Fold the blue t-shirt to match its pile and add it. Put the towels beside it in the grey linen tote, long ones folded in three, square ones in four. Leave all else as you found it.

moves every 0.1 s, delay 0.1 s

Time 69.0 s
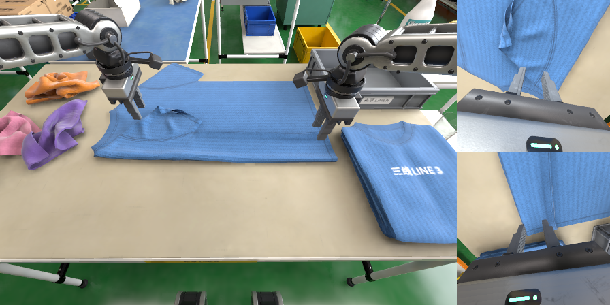C553 R552599336500600502500498600034e601521287 L437598351499600509500509400034e398526288 E500553

R460516488502500500504e480503515 L503518461497500500504
R459516488502500500500e478503515 L503517461
R463516489502500501500 L503518463
R477515493 L502517477499500499500
R492516497 L501517492
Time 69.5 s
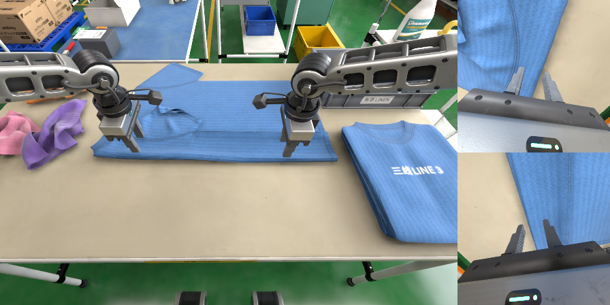C553 R534607331500600506499494600038e591523295 L439607332500600507500507400038e391528281 E500553

R500518500 L500517499499500500500
R500517501 L500516501
R500517500 L500517500
R500515500 L500516500
R500510500 L500510500
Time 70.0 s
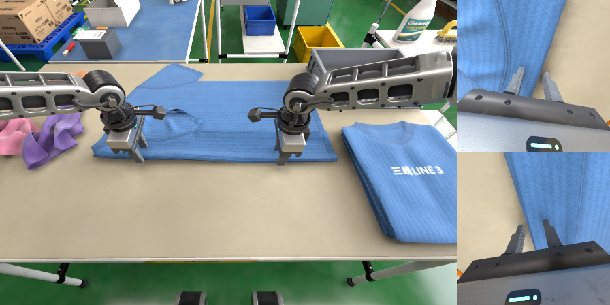C553 R533616331500600506499494600038e589528295 L438616332500600506500506400038e392532282 E500553

hold
hold
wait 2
R501501501 L500501502
R501501503500500500494 L500501503500500500493
R500501504 L500501504
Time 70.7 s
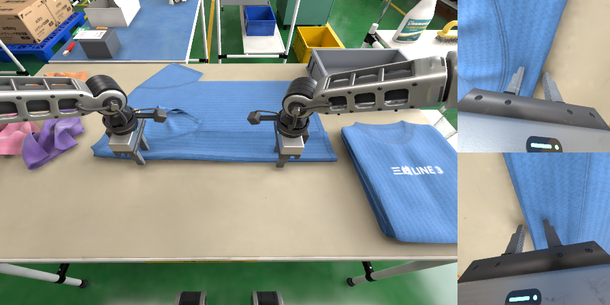C553 R534617331499600506500494600037e589529295 L438617333500600506500506400038e393533282 E500553

R500502503499500499493 L500500504500500500492
R500501504 L500501504
R500501504500500500494 L500501504500500500493
R501502504 L500501504
R501502504500500500493 L500501504500500500494
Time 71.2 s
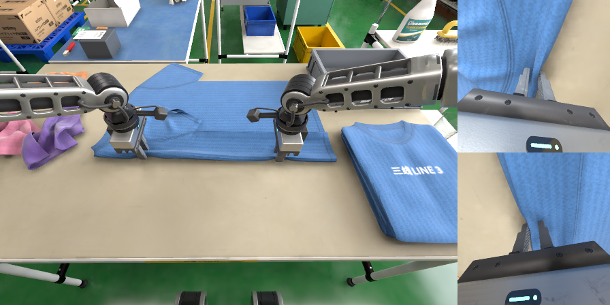C553 R533617333500600506499494600019e588529296 L438617335500600506500506400019e393533283 E500553

R501502504 L500501505
R500502503499500500497 L500501504500500500497
R500502502
L500501501
hold
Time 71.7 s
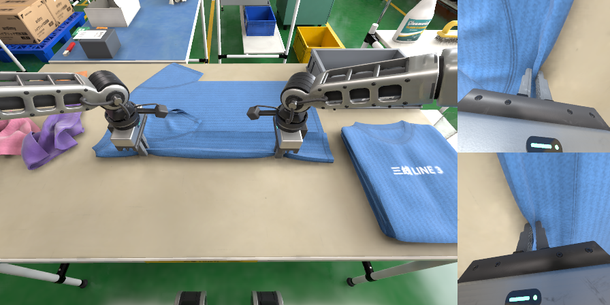C553 R533617335500600506499494600010e587529296 L438617336500600506500506400011e394533284 E500553

R501502500500500500495 L500501501499500500495
R501502500500500500495 L500501501500500500495
L500502500500500500500
hold
hold
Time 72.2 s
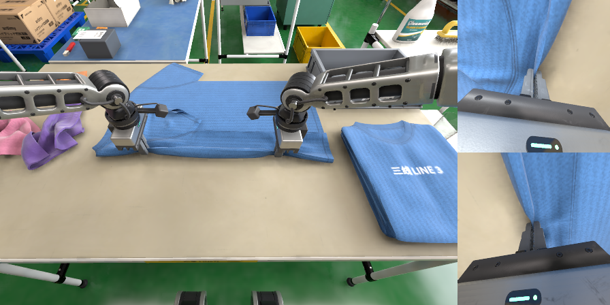C553 R533617335499600506499494600004e587529296 L439617336500600506500506400005e394533284 E500553

R501502500500500499490
hold
hold
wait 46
R501498496 L499497496e498494499
R501495491 L499494491
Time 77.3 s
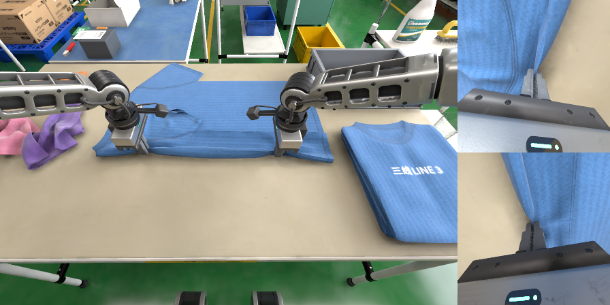C553 R533617335500600507499493600003e587529296 L439617336500600506500506400005e394532284 E500553

R501496483 L500495483
R500498477 L500499476
R500499474 L500500474
R500500473 L500500473
R500500473 L500500473
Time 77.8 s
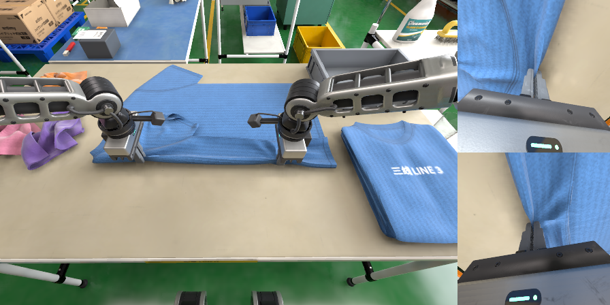C553 R534615324500600507499493600003e592527294 L439615325500600506500506400004e388531278 E500553

R500500473 L500500473
R500500473e507497496 L499500473
R501501473e507497496 L499500473
R500500473e507498496 L500500473
R500500474e505499497 L500500473
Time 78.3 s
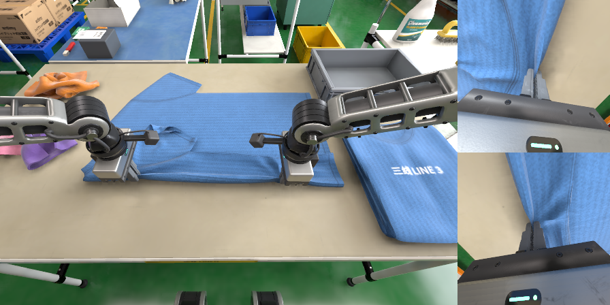C553 R534615310500600507499493600003e596526291 L439615311500600506500506400004e383530271 E500553

R500501474 L500501472
R500501473 L500501473
R500500473 L500500473
R500500473 L500500473
R500500473 L500500473
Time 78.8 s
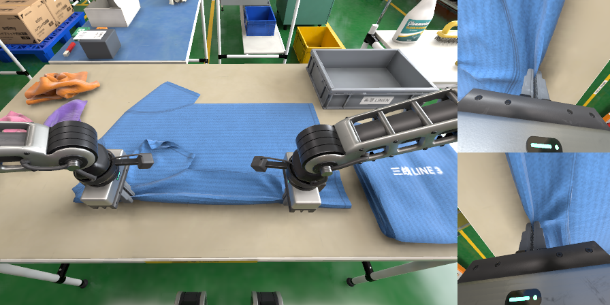C553 R534615296500600506499494600003e598528290 L439615296500600506500506400004e379531264 E500553

R500500473 L500500473
R500500474 L500500473
R501500475 L500500474
R500501480 L500502479
R500502486 L500502486
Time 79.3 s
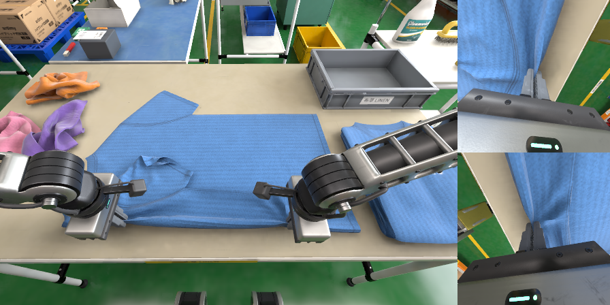C553 R534615282500600506499494600003e599531289 L439615283500600506500506400004e376533258 E500553

R500502493 L499502493
R500501497
L500500500
hold
hold
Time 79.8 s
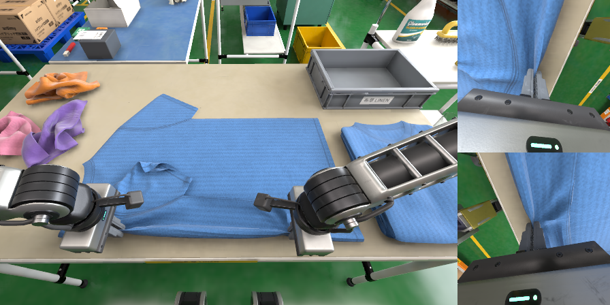C553 R534616279500600506499494600003e599532289 L439616280500600506500506400004e375533257 E500553

R500500496500500500519e499498501 L500500496500500500518e500498501
R500500492500500500531 L500500492500500500530
R500499491 L500499490
R500495493 L500495491
R503479501 L502483499
